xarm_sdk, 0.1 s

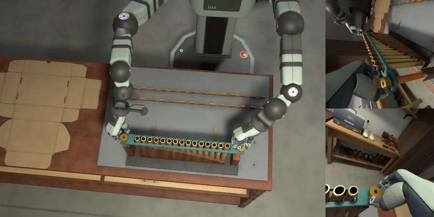R 697 -326 259, 17 22 -96, 81 -59 0, 12, tips 14 22 104, 13 56 106, 6 37 53, -8 37 46. L 698 96 260, 52 7 -85, -14 99 0, 11, tips 14 -23 104, 14 -56 105, 6 -38 53, -8 -36 47. Base. Camera 1066 -75 1664, -33 -8 -94, -10 99 -5
right.set_servo_cartesian([697.1, -325.8, 259.1, 179.8, -16.2, 53.7])
right.set_gripper_position(124)
right.move_thumb(13.8, 22.2, 104.5)
right.move_index(12.6, 55.8, 105.5)
right.move_middle(5.7, 37.4, 52.8)
right.move_ring(-8.4, 36.6, 46.4)
left.set_servo_cartesian([697.5, 96.5, 259.8, -179.9, 31.4, -171.7])
left.set_gripper_position(115)
left.move_thumb(13.6, -23.5, 104.3)
left.move_index(14.1, -56.3, 105.3)
left.move_middle(5.7, -37.7, 52.8)
left.move_ring(-8.4, -36.2, 47.2)
base.move(0.0, 0.0, 0.0)

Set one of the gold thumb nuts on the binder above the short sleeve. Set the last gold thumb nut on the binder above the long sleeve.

right.set_servo_cartesian([695.8, -325.5, 259.0, 179.9, -22.9, 34.6])
right.set_gripper_position(0)
right.move_thumb(14.8, 37.2, 100.5)
right.move_index(14.6, 39.7, 100.6)
right.move_middle(5.7, 37.0, 53.1)
right.move_ring(-8.4, 36.2, 46.8)
left.set_servo_cartesian([696.9, 96.9, 258.9, -179.8, 36.1, -186.6])
left.set_gripper_position(0)
left.move_thumb(14.8, -42.1, 98.3)
left.move_index(16.0, -37.4, 98.8)
left.move_middle(5.7, -37.2, 53.5)
left.move_ring(-8.4, -35.8, 47.2)
base.move(-0.1, 0.1, 0.0)
